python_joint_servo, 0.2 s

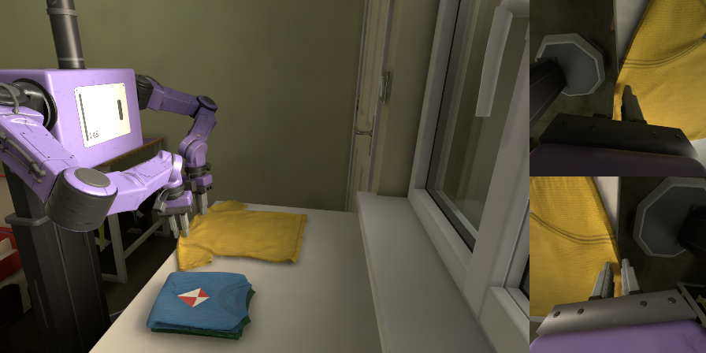R joints 64 25 81 118 -96 -98 23, 316 6 781, 9 7 -99, -96 -25 -10, 18. L joints 62 60 82 135 -102 -87 2, 317 155 784, 8 -7 -99, 97 -24 10, 18. Torso joints 744. Base. Camera 723 -786 1258, -18 93 -33, 98 20 1
right.servo_j([1.116, 0.428, 1.411, 2.068, -1.679, -1.707, 0.410])
right.gripper.move(0.018)
left.servo_j([1.076, 1.051, 1.431, 2.363, -1.788, -1.527, 0.039])
left.gripper.move(0.018)
torso.move(0.744)
base.move(0.000, 0.000, 0.000)

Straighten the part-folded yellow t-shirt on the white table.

right.servo_j([1.127, 0.441, 1.430, 2.094, -1.647, -1.720, 0.380])
left.servo_j([1.098, 1.067, 1.442, 2.387, -1.747, -1.541, 0.006])
